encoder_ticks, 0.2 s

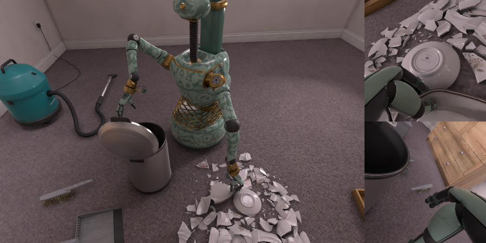R joints 144 34 22 123 63 35 -85, 418 -181 362, 0 0 -100, 100 0 0, 81, tips 13 -10 103, 18 89 104, 3 90 105. L joints 54 51 29 63 32 19 43, 244 465 34, 44 -9 -89, 50 -80 33, 2, tips 13 -30 104, 17 -44 104, 3 -46 105. Torso joints 95. Camera 825 677 1089, -52 -53 -68, -69 72 -3
3682,2434,2297,3451,2762,2441,1082,81,13,-10,103,18,89,104,3,90,105,2668,2629,2373,2763,2409,2269,2534,2,13,-30,104,17,-44,104,3,-46,105,95

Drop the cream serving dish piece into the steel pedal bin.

3682,2434,2297,3451,2762,2441,1082,81,13,-10,103,18,89,104,3,90,105,2752,2688,2352,2881,2380,2327,2517,0,15,-48,97,17,-35,100,4,-38,101,95
